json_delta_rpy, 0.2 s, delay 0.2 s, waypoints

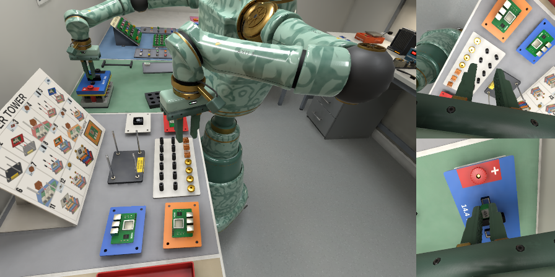R 562 -240 997, -1 0 -100, 99 -14 -1, 12. L 292 392 1124, 0 -1 -100, 98 19 0, 28. Base. Camera 407 806 1488, -29 -70 -65, -95 31 9

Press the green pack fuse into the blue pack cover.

{"right": {"position": {"x": 0.2, "y": -0.1, "z": -27.9}, "rotation": {"roll": 0.1, "pitch": -0.2, "yaw": -0.2}, "grip": 0.00}, "left": {"position": {"x": 0.2, "y": -0.2, "z": -0.1}, "rotation": {"roll": -0.5, "pitch": 0.0, "yaw": -0.1}}, "base": {"forward": 0.4, "left": 0.1, "turn_left": 0.0}}
